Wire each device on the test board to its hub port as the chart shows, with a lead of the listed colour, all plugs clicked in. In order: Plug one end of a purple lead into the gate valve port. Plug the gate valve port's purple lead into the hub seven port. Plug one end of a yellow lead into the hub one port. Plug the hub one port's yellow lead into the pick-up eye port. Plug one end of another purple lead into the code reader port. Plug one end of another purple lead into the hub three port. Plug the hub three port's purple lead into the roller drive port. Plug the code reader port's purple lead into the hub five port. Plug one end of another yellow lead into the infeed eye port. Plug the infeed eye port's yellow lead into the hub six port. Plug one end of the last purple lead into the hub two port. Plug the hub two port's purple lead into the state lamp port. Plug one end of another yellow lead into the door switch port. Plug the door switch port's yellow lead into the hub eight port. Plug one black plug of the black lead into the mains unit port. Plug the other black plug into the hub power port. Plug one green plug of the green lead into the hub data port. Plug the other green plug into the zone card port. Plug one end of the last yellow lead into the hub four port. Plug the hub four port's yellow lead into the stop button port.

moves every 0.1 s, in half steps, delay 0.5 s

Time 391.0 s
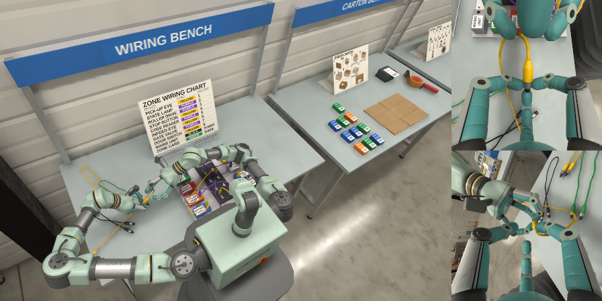C551 R442779411429556457547583530034t500475646i522513646m478512647e543771464 L431797405554576534579468448013t500517631i512493631m489494631e395737315

hold
L502496499
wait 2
R501500497
R496506495501500497500
R487518490502500495500
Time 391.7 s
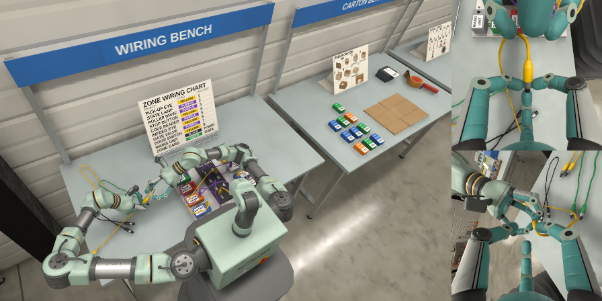C551 R442779411429555457547583530034t500475646i522513646m478512647e543771464 L430798405554576534579468448013t500517631i512493631m489494631e395737315

R479530485506500493500
R473538483505500491500
R474542485506500493500
R479542487
R487538490
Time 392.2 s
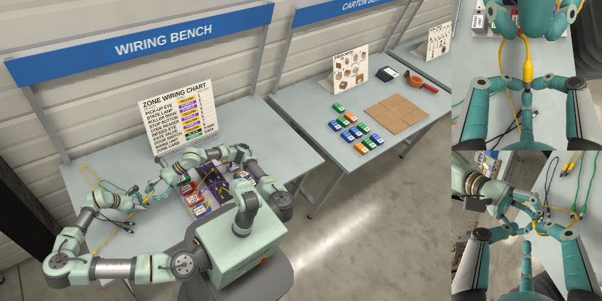C551 R441779410429556457547583530034t500475646i522513646m478512647e542771464 L430797405554576534579468448013t500517631i512493631m489494630e395737315

R492528492
R498518496
R499510498
hold
